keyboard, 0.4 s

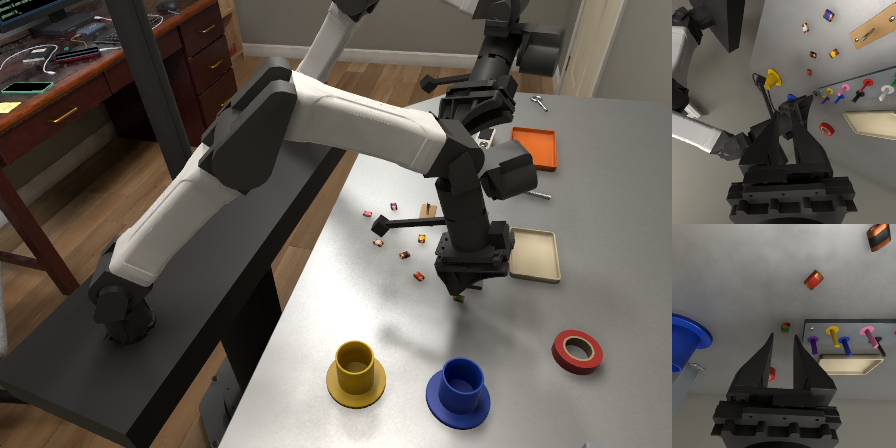R 156 550 466, 29 95 -14, 42 1 91, 28. L 152 403 646, -40 58 -71, 62 74 25, 17. Camera 1389, -4 66 75, 100 6 0

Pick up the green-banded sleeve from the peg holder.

R> d1 f10 w2 l1
